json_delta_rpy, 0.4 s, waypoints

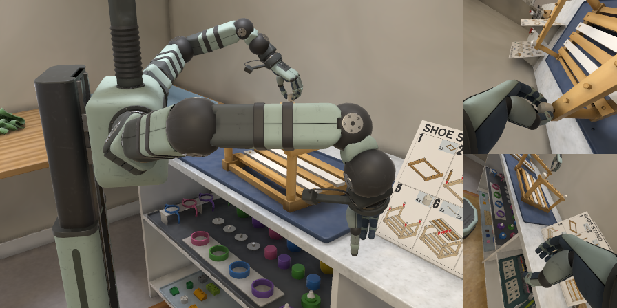R 468 -452 175, -1 1 -100, 43 90 0, 42, tips 13 12 105, 18 66 105, 3 66 105, -11 67 102. L 531 372 212, 21 11 -97, -69 72 -7, 16, tips 13 -25 104, 18 -53 105, 4 -54 105, -10 -48 102. Base. Camera 186 -1139 634, 9 92 -38, 99 -10 -2

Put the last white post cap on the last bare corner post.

{"right": {"position": {"x": 0.2, "y": -0.6, "z": -0.5}, "rotation": {"roll": -0.3, "pitch": -0.5, "yaw": 0.3}, "grip": 0.53, "thumb": {"thumb_x": 0.0, "thumb_y": -0.9, "thumb_z": -0.4}, "index": {"index_x": 0.0, "index_y": 0.1, "index_z": 0.0}, "middle": {"middle_x": 0.0, "middle_y": -0.2, "middle_z": -0.7}, "ring": {"ring_x": 0.0, "ring_y": 0.2, "ring_z": 0.0}}, "left": {"position": {"x": 0.9, "y": 0.3, "z": -8.9}, "rotation": {"roll": 0.2, "pitch": -0.2, "yaw": 0.0}, "grip": 0.03, "thumb": {"thumb_x": 0.7, "thumb_y": -9.7, "thumb_z": -1.8}, "index": {"index_x": -0.2, "index_y": 6.3, "index_z": -1.9}, "middle": {"middle_x": 0.2, "middle_y": 4.2, "middle_z": -1.9}, "ring": {"ring_x": 0.0, "ring_y": 0.1, "ring_z": 0.0}}}
